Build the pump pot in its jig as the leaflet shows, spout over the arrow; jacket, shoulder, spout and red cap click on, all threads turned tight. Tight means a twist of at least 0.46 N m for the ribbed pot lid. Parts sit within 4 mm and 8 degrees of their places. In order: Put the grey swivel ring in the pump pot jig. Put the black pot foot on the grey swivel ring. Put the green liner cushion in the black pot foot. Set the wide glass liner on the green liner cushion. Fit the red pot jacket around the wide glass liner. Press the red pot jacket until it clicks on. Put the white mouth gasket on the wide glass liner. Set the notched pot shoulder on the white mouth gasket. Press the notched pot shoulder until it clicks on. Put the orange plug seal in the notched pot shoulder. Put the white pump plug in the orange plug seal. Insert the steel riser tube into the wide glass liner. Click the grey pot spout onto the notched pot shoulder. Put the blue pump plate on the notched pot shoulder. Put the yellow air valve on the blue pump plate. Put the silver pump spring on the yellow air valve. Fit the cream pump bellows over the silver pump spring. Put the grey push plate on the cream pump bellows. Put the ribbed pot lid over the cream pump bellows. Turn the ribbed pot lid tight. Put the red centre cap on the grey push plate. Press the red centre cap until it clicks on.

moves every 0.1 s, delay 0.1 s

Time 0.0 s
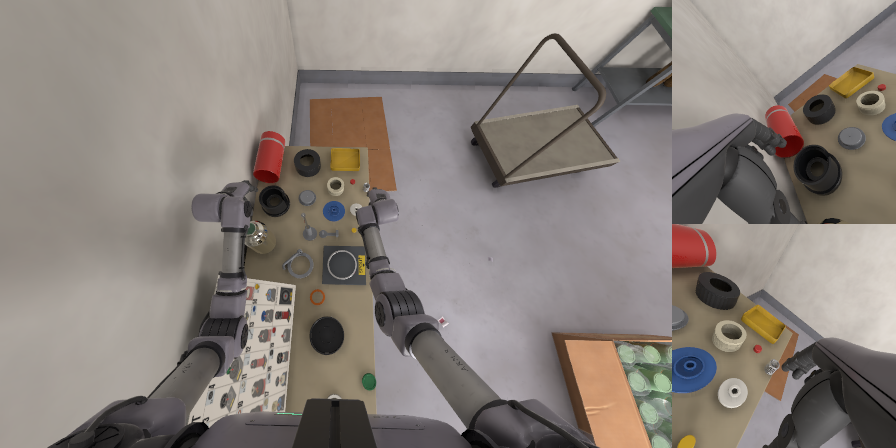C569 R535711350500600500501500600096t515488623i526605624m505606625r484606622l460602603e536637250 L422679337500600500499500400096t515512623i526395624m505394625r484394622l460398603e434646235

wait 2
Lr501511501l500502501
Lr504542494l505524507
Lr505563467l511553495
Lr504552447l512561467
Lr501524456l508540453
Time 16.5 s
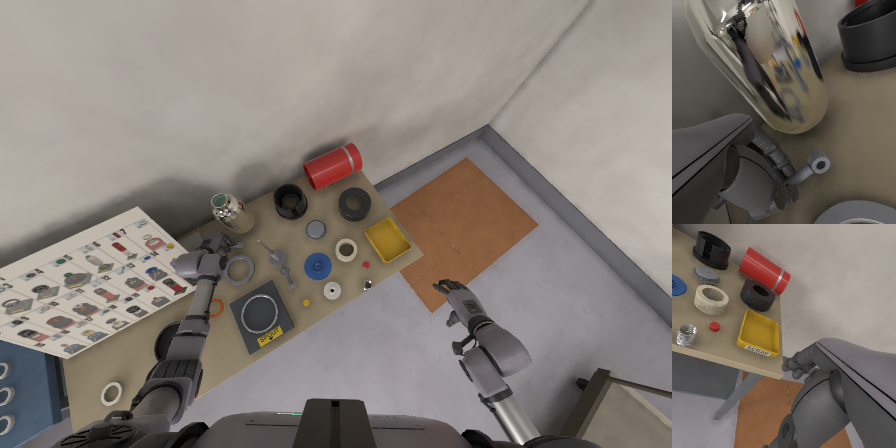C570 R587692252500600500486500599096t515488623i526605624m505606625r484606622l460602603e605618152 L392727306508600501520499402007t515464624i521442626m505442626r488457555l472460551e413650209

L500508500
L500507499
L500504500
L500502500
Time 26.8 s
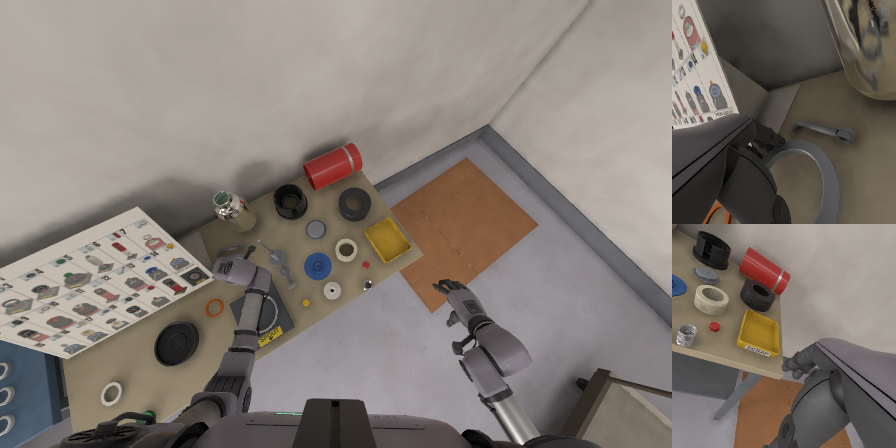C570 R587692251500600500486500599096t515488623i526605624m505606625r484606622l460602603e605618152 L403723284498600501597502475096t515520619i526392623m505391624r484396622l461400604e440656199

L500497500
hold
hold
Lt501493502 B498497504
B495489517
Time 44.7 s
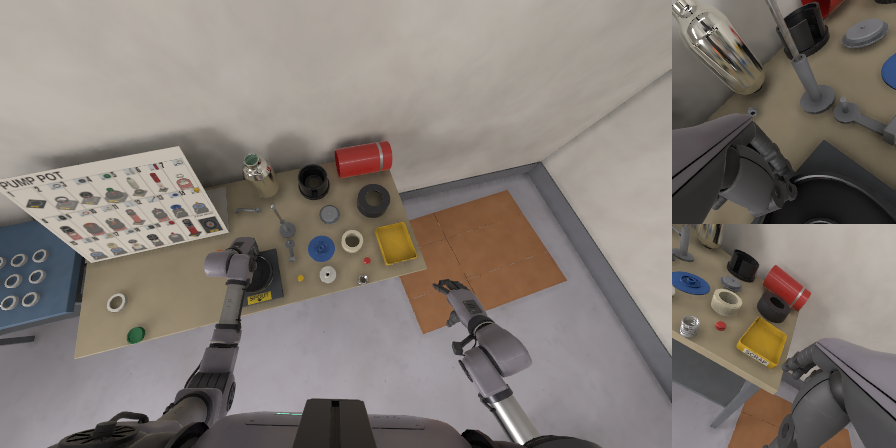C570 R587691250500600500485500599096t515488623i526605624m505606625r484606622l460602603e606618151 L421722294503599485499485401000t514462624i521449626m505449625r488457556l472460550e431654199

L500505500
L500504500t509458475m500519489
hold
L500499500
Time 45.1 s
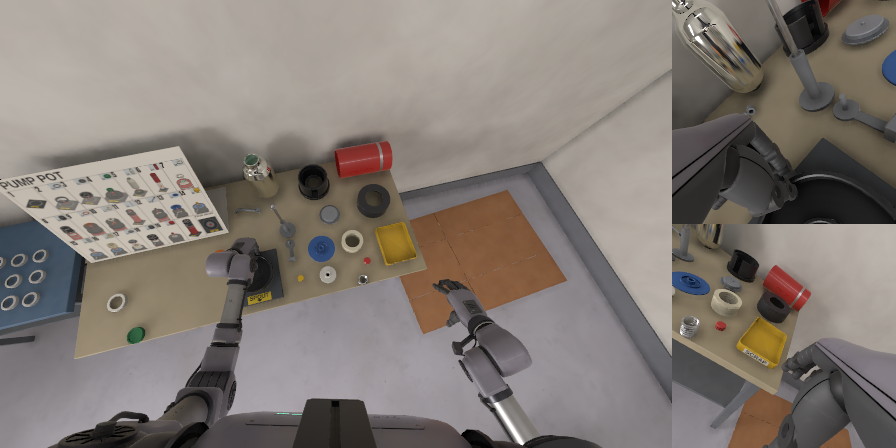C570 R587691250500600500485500599096t515488623i526605624m505606625r484606622l460602603e606618151 L421723294503599485499485401000t515462624i521449626m505449625r488457556l472460550e432655199

hold
hold
L500500500
hold
hold
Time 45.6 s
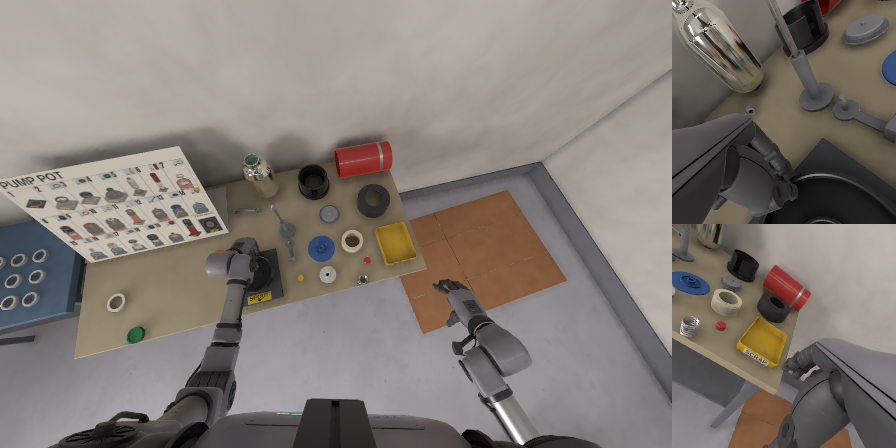C570 R587691250500600500485500599096t515488623i526605624m505606625r484606622l460602603e606618151 L421723294503599485499485401000t515462624i521449626m505449625r488457556l472460550e432655199

L500500499500500500500t505468485i499518492m500513493
Lt501490497i500505498m500504498
Lt500501500i500499500m500499500
L500501500
Li500499500m500499500
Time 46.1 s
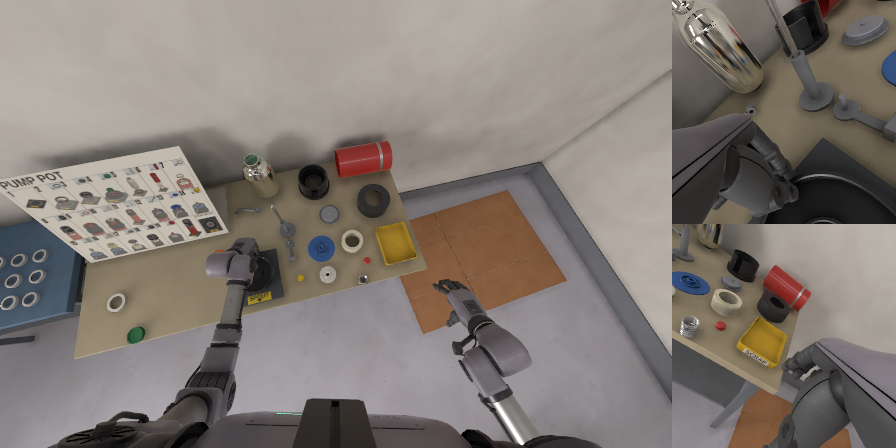C570 R587691250500600500485500599096t515488623i526605624m505606625r484606622l460602603e606618151 L421723294503599486499486401001t515464625i521448626m505448625r488457556l472460550e432655199

Lt500500499i500499500m500499500
Lt500502500i500497500m500496500
Lt500506499i501490499m500491499r500501503l500501503
Lt500507500i501489499m500490500r500501505l501502505
Lt500504500i501493500m500494500r500501505l501503506
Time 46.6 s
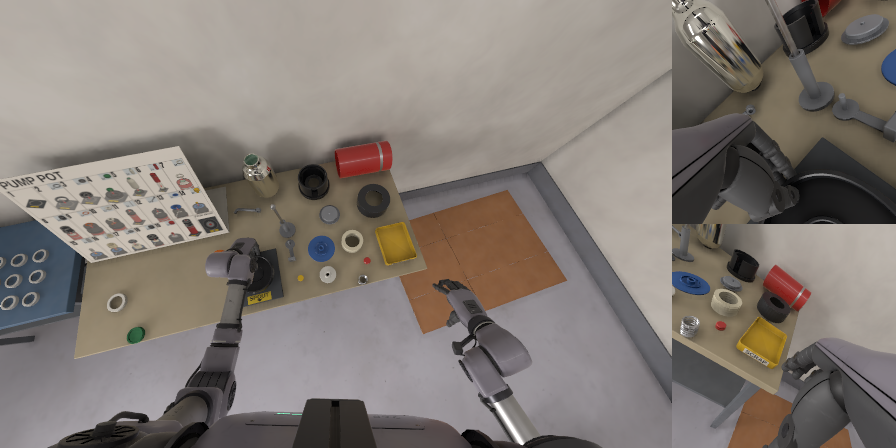C570 R587691250500600500485500599096t515488623i526605624m505606625r484606622l460602603e606618151 L421723294503599485499485401008t515467625i521444626m505444625r488457556l472460551e432655199

Lt501500500r500501506l500501505
Lt500498500r500501505l500500504
L500498500t500498500i500501500r500501504
L500490500l500500502
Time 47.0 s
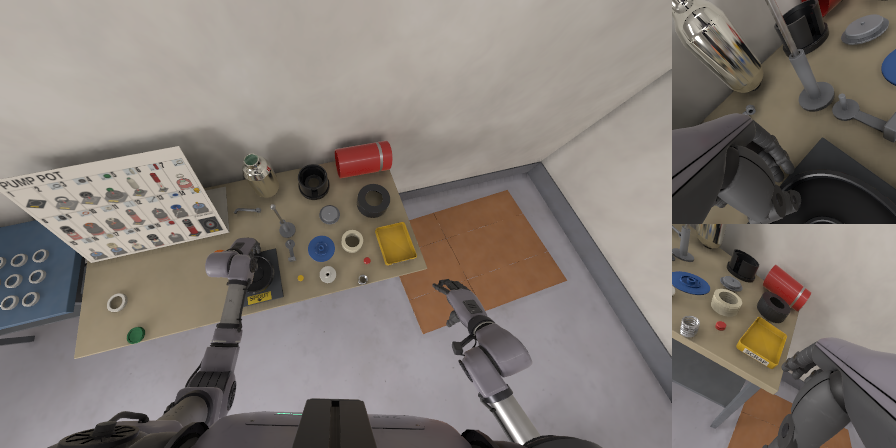C570 R587691250500600500485500599096t515488623i526605624m505606625r484606622l460602603e606618151 L421723294503599485499485401018t515470624i522437626m505437625r489459564l473462558e432655199

L500482500t500499500
L500477500
L500479500
L500488500
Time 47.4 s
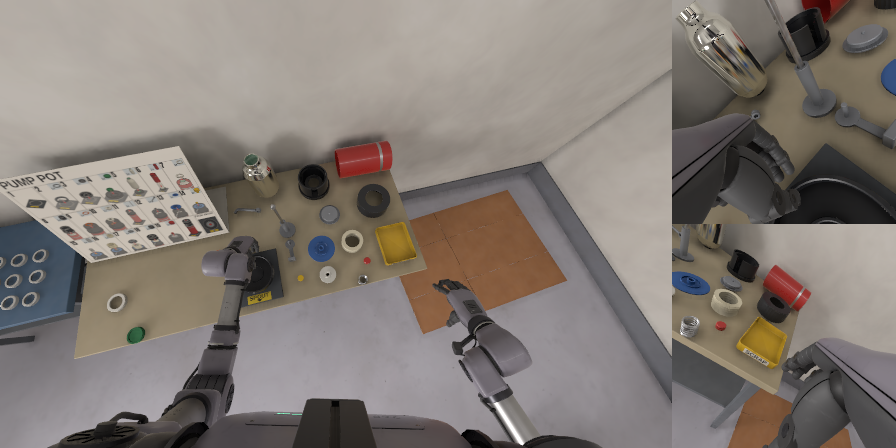C570 R587691250500600500485500599096t515488623i526605624m505606625r484606622l460602603e606618151 L421717294503599485499486401016t515469624i522438625m505437625r489460566l473462559e431654198

L500496500
hold
hold
L491500494500496500500t500502500i500498500m500498500
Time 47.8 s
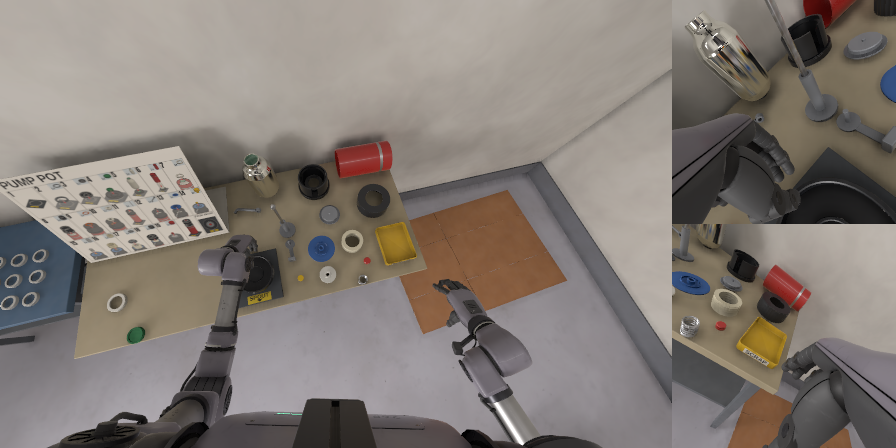C570 R587691250500600500485500599096t515488623i526605624m505606625r484606622l460602603e606618151 L421714294503599485499485401016t515469624i522438625m505437625r489460566l473462559e430654197

L480500487501492501500t500506500i501494500m500494500
L467500477501487501500t500509500i501491500m500491500
L460500472501483501500t500511500i501489500m500489500
L458499471501482502500t500511500i501489500m500489500
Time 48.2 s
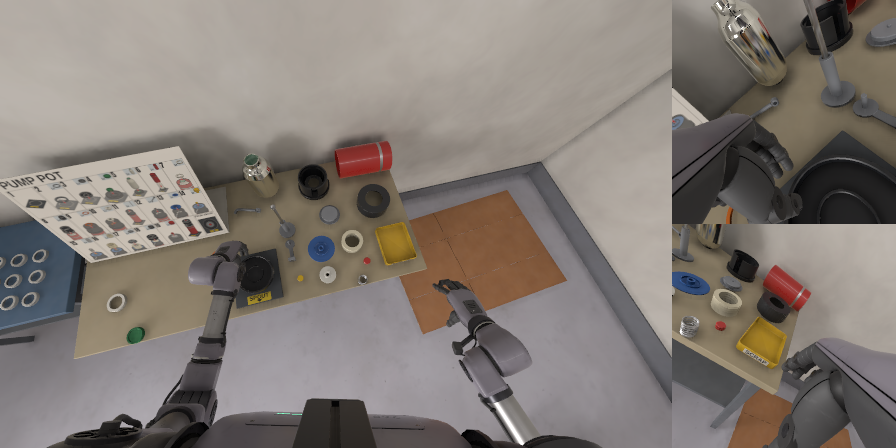C570 R587691250500600500485500599096t515488623i526605624m505606625r484606622l460602603e606618151 L411714287504599487513486402030t515475624i522431625m505431625r489460566l473462559e424652191

L457499470501482502500t500511500i501489500m500489500
L456500470501481502500t500512500i501489500m500489500
L457500470501481502500t500512500i501489500m500489500
L458500470501482502500m500492500
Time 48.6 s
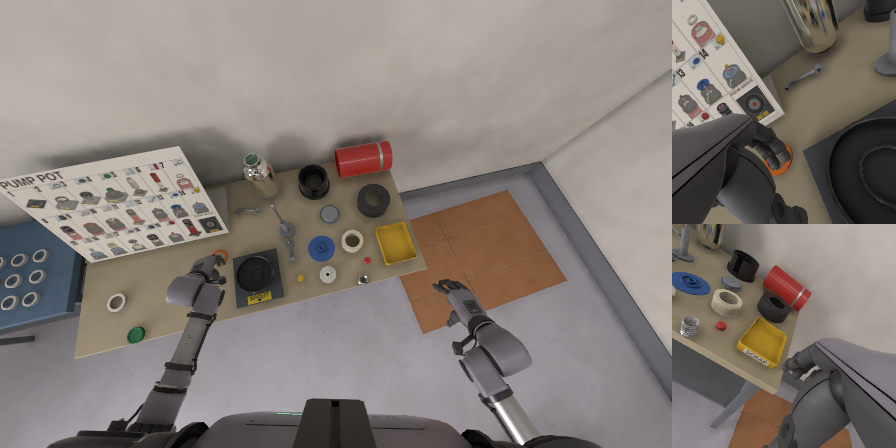C570 R587691250500600500485500599096t515488623i526605624m505606625r484606622l460602603e606618151 L393713274505599489540488409057t515489625i524417626m505417625r489460566l473462559e409643179

L457500470501481502500
L456500470501481502500
L456499470501481502500i500499500
L457499470501481502500
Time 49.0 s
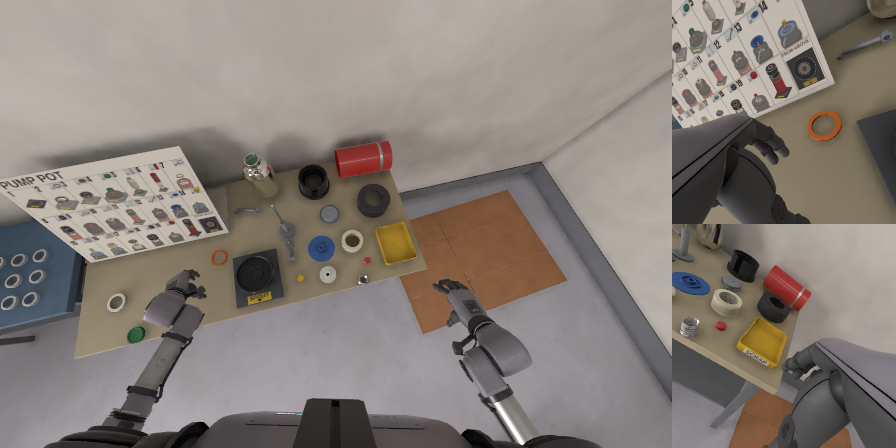C570 R587691250500600500485500599096t515488623i526605624m505606625r484606622l460602603e606618151 L375713261505600492563491423069t515495624i524411626m505411625r489460566l473462559e395632171

L456500469501481502500
L458500470501481501500
L457500470501481502500
L456499470501481502500
